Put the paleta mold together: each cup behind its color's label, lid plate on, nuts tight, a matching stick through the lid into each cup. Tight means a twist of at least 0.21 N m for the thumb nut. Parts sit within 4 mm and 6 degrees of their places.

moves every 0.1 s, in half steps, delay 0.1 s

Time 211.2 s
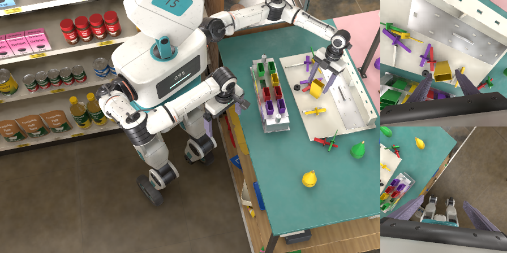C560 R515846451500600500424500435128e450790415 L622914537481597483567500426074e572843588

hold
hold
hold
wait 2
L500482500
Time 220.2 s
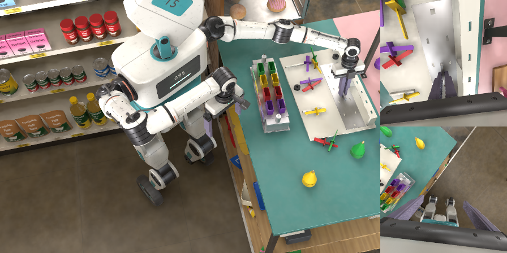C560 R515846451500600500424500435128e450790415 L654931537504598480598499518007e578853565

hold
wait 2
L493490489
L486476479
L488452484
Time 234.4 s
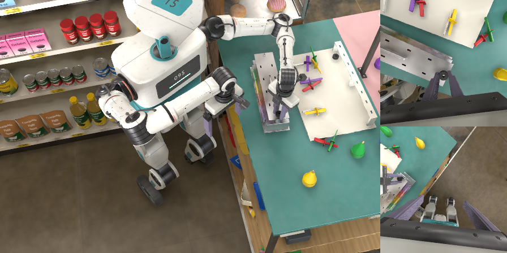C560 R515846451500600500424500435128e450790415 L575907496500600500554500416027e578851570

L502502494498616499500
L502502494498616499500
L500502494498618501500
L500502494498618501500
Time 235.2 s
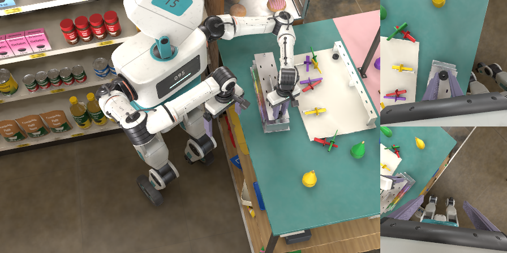C560 R515846451500600500424500435128e450790415 L575907497500600500408500462027e578848571

L498502493498504501500
hold
L500500500500500500500
hold
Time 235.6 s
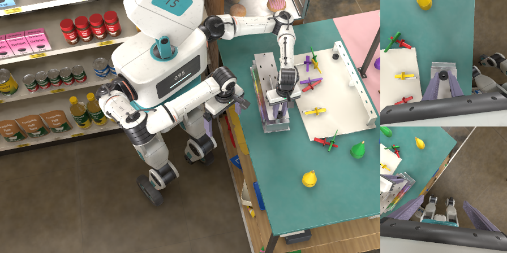C560 R515846451500600500424500435128e450790415 L575907497500600500404500472027e578848571

hold
hold
L501500498500500500511
hold
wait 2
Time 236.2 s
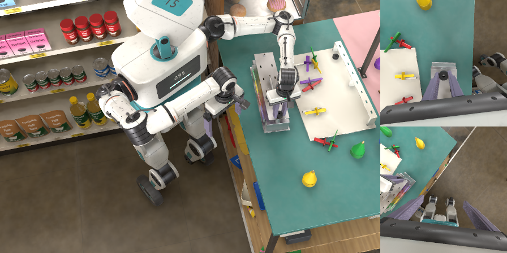C560 R515846451500600500424500435128e450790415 L575907496500600500404500472033e578848571

L500500500500496500500
L500500500499462502500
L501502498500418500500
L501502498500394500500
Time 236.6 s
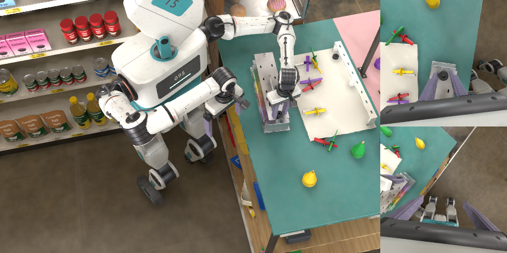C560 R515846451500600500424500435128e450790415 L576907496499600500412499452038e578848571

L501500498500390500500
L500500500500390500500
L500500500500390500500
L500500500502390501500
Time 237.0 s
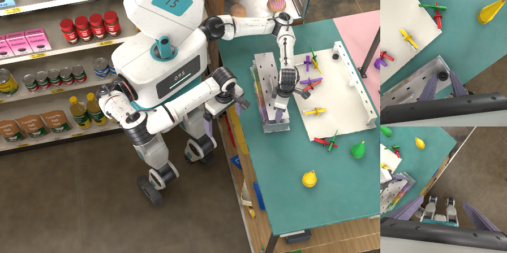C560 R515846451500600500424500435128e450790415 L576907496500600499477499403038e578849571

L500500500502390501500
L500500500500390500500
L500500500500390500500
L500500500500390500500
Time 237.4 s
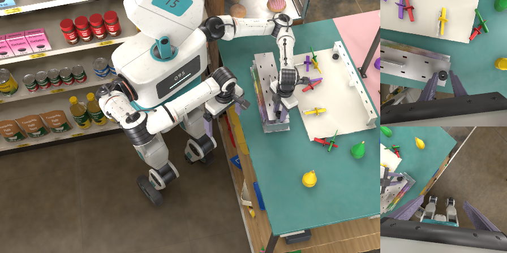C560 R515846451500600500424500435128e450790415 L576907496500600500557500418038e578851570

L500502500502390501500e501500498
L500500500502390501500
L500500500500390500500
L499500502500390500500
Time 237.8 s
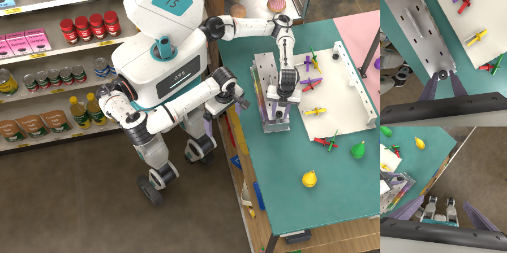C560 R515846451500600500424500435128e450790415 L576907496500600500599500488038e578852570

L500500500500390500500
L500500500500390500500
L500500500500390500500
L498500499500390500500
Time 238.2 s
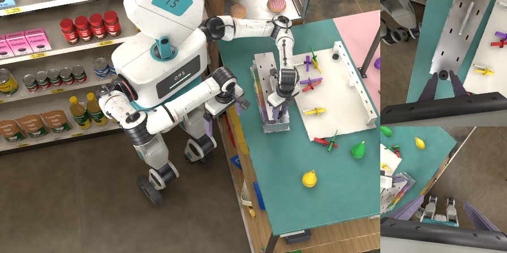C560 R515846451500600500424500435128e450790415 L576907496500600500575500567038e577853570

L498500499500390500500
L500500500500390500500
L502500501499390502500
L500500500499388502500
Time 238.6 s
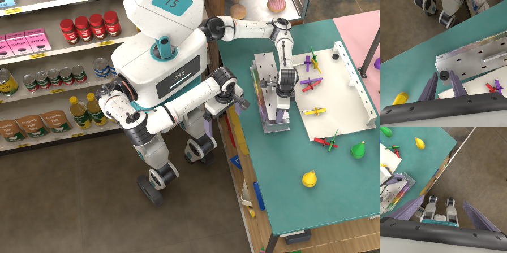C560 R515846451500600500424500435128e450790415 L576907496500600500500500600038e576856569

L500500500500388500500e499504498
L500500500500390500500
L500500500500394500484
L500502500500428500500
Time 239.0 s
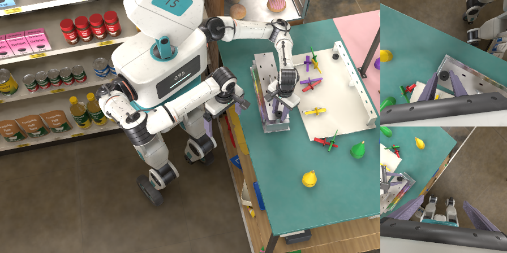C560 R515846451500600500424500435128e450790415 L576907496500600500425500566038e576857569

L500500500500472500500
hold
L502500499500504500500
L502500499500538500500
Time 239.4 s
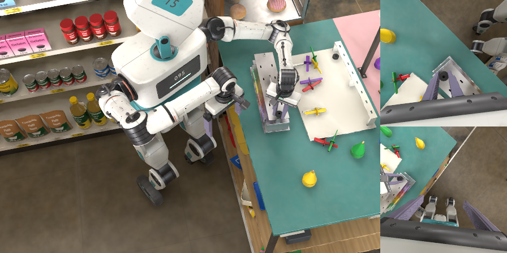C560 R515846451500600500424500435128e450790415 L575907496500600500412500548027e575858569

L502500499500582500500
L502500499500606500500
L502500499498612499500
L503500497498612499500
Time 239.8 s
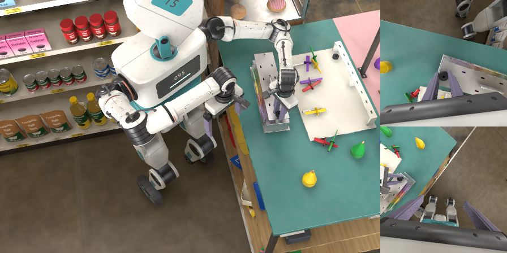C560 R515846451500600500424500435128e450790415 L575907496500600500456500590027e576857569

L503500497500612500500
L503500497498612499500
L503500497498612499500
L504500495498612499500
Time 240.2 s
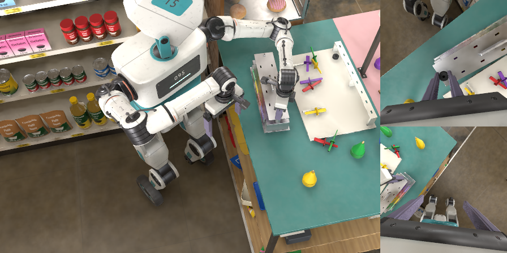C560 R515846451500600500424500435128e450790415 L575907497500600500538500593027e576855570

L504500495498612499500
L504500495498612499500
L502500494498614499500
L502500494498614499500
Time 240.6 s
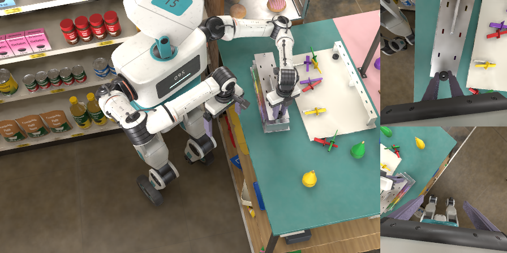C560 R515846451500600500424500435128e450790415 L575907497500600501594500533027e577854570

L502500494498612501500
L502500494498612501500e504486501
L500500494498612501500
L500500494498612499500
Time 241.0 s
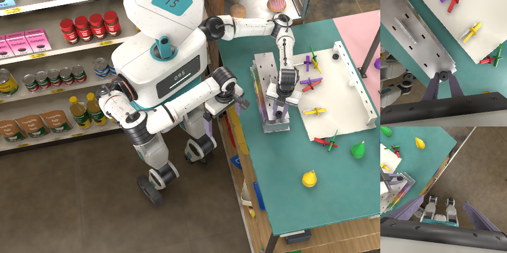C560 R515846451500600500424500435128e450790415 L576907497500600501587500451027e577852570

L500500494498612501500
L500500494499614502500
L499500496498614499500
L499500496498612499500
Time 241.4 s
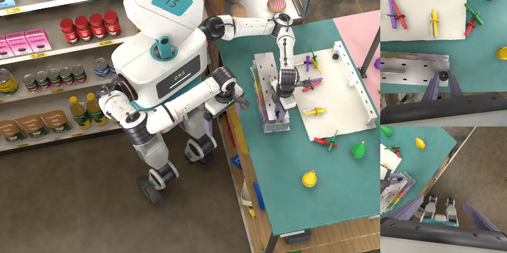C560 R515846451500600500424500435128e450790415 L576908496500600501521501402027e578850570

L499500496500612500500
L499500496498612501500
L499500498499612502500
L499500498500610500500
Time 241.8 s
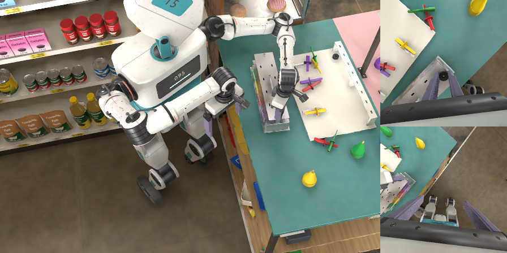C560 R515846451500600500424500435128e450790415 L576908496500600500440500420027e578849571

L499500498498606501500
L499500498499574502500
hold
L501500498
